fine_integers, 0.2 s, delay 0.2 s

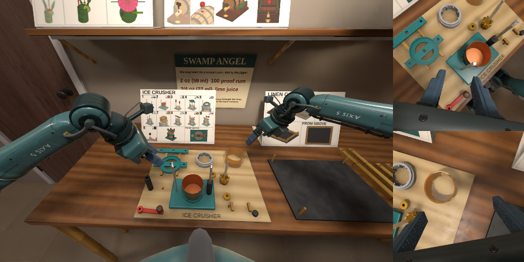R 558 -245 184, 30 18 -94, 49 -87 -1, 105. L 408 131 229, 26 -39 -88, -83 -55 0, 41. Base. Camera 116 2 552, 80 2 -61, 2 -100 0
55833,-24502,18417,-28957,-7566,-5179,10492,40783,13083,22946,25057,-13390,6235,4112,0,0,0

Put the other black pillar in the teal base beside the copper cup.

55833,-24506,18417,-28966,-7566,-5178,10492,41110,20960,19124,26448,-11330,6587,4111,-10,-6,0
